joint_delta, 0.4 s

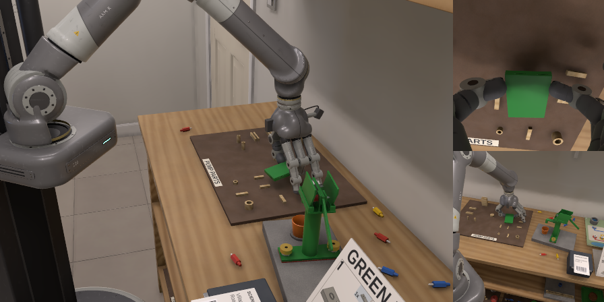R joints -48 42 -25 94 8 53 47, 581 298 56, 4 1 -100, 69 -73 2, 50, tips 0 -38 161, 30 100 174, 0 35 164, -30 99 174. Torso joints 739. Camera 818 -793 675, -31 83 -46, 94 35 0

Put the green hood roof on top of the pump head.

R386360351665547367716485t500503499i500501500m500496499r500501500
